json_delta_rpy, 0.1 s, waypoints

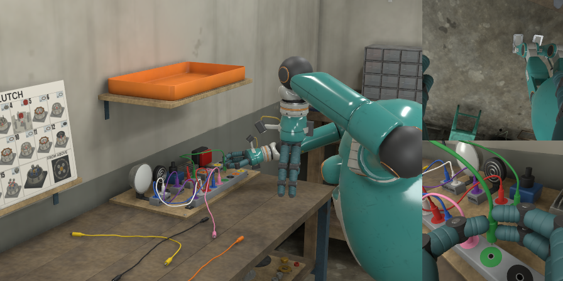R 578 -393 98, 89 41 -19, 41 -91 0, 3, tips 0 -12 130, 12 7 130, -12 9 132. L 232 371 325, 0 0 -100, 0 -100 0, 126, tips 0 75 145, 12 -74 147, -12 -74 147. Base. Camera 77 1616 752, 25 -93 -26, -97 -26 0

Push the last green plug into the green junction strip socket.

{"right": {"position": {"x": 0.5, "y": 0.0, "z": -0.7}, "rotation": {"roll": -0.1, "pitch": 0.0, "yaw": 0.0}, "grip": 0.00, "thumb": {"thumb_x": 0.0, "thumb_y": 16.2, "thumb_z": -11.2}, "index": {"index_x": 0.0, "index_y": -11.1, "index_z": -6.5}, "middle": {"middle_x": 0.0, "middle_y": -14.9, "middle_z": -9.2}}, "left": {"position": {"x": 0.7, "y": -0.6, "z": -0.3}, "rotation": {"roll": 0.0, "pitch": 0.1, "yaw": 0.1}}, "base": {"forward": -0.3, "left": -0.2, "turn_left": 0.0}}
